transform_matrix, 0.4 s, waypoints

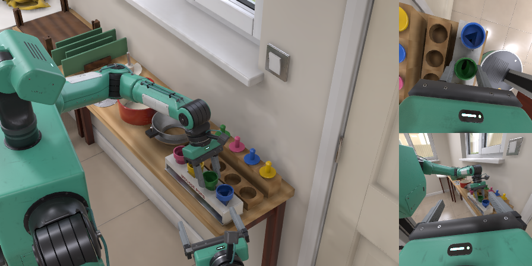R 381 -262 288, 16 98 -7, 98 -15 9, 110. L 533 40 86, 8 -34 -94, -96 -26 2, 50. Camera 18 -1002 1238, 32 69 -64, 91 -42 0
right matrix: -0.080 0.984 0.159 0.381 0.084 -0.153 0.985 -0.262 0.993 0.092 -0.070 0.288; gripper: 0.110
left matrix: 0.253 -0.965 0.075 0.533 -0.902 -0.263 -0.343 0.040 0.350 0.019 -0.936 0.086; gripper: 0.050

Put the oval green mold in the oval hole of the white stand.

right matrix: -0.080 0.984 0.159 0.381 0.084 -0.152 0.985 -0.262 0.993 0.092 -0.071 0.288
left matrix: 0.253 -0.965 0.072 0.533 -0.902 -0.262 -0.342 0.040 0.349 0.022 -0.937 0.086; gripper: 0.061
